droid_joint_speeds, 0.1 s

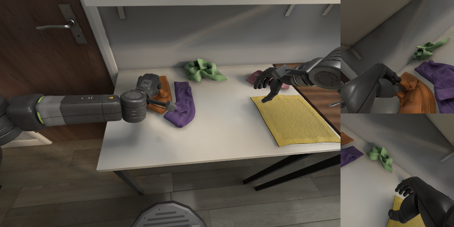R joints 83 81 -64 116 -115 66 -138, 511 -387 112, 8 0 -100, 99 -7 8, 52, tips 15 13 124, 21 80 125, 4 80 125, -13 81 122, -28 83 109. L joints 94 28 -99 109 10 -66 91, 604 5 65, 52 -13 -85, -82 21 -53, 0, tips 16 -42 125, 25 -55 127, 3 -49 126, -13 -47 122, -28 -49 109. Torso joints 174. Base. Head -5 42. Camera 164 -9 466, 61 -6 -79, -9 -100 1

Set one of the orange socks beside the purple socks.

[0.00, 0.00, 0.00, 0.00, 0.00, 0.00, 0.00, 0.46, 0.000, 0.000, 0.000, 0.000, 0.000, 0.000, 0.000, 0.000, 0.000, 0.000, 0.000, 0.000, 0.000, 0.000, 0.000, -0.18, 0.12, -0.04, 0.23, -0.52, -0.12, 0.17, 1.00, 0.000, 0.000, 0.000, 0.000, 0.000, 0.000, 0.000, 0.000, 0.000, 0.000, 0.000, 0.000, 0.000, 0.000, 0.000, 0.000, 0.000, 0.000, 0.00, 0.00, 0.00]
